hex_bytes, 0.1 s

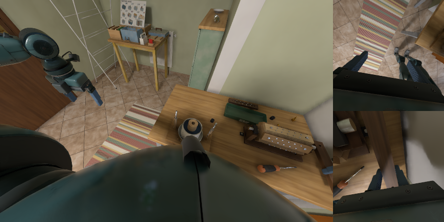R 738 558 88, 7 100 -3, 93 -8 -37, 35. L -327 327 313, 0 100 0, 98 0 -19, 110. Base. Camera 629, 0 79 62, 100 0 0

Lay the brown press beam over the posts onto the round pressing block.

7FC8016DA7FA8057E0FFF800800800800800800000800800800
